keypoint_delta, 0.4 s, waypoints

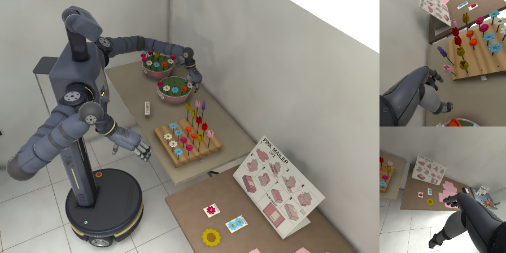R -154 824 687, 0 100 0, 100 0 0, 96, tips 15 -12 123, 21 106 124, 4 106 125, -13 107 122, -28 104 102. L 85 1139 1498, -19 98 10, -76 -21 61, 38, tips 15 -10 125, 15 -83 126, 7 -43 74, -10 -40 66, -21 -39 60. Base. Camera 1321, 5 70 71, 100 -7 0

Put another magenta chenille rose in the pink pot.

R500500500t500500500 L475498342517510478521498496t500500500i500500500m500500500r500500500l500500500 B500500500
